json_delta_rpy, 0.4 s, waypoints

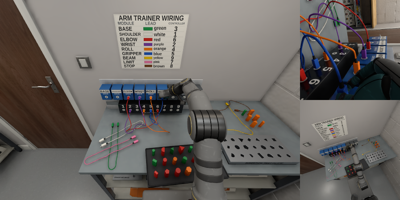R 637 72 182, 60 1 -80, -2 100 0, 0, tips 17 31 104, 14 50 105, 5 38 52. Base. Camera 22 159 667, 77 -1 -63, -1 -100 0

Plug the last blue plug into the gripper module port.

{"arm": {"position": {"x": -3.4, "y": -0.2, "z": 1.0}, "rotation": {"roll": 0.0, "pitch": -0.3, "yaw": -0.5}, "grip": 0.01, "thumb": {"thumb_x": -0.3, "thumb_y": 21.8, "thumb_z": -9.9}, "index": {"index_x": 2.8, "index_y": -22.7, "index_z": -10.4}, "middle": {"middle_x": 0.0, "middle_y": 0.0, "middle_z": -0.1}}, "base": {"forward": 0.1, "left": 0.2, "turn_left": 0.0}}
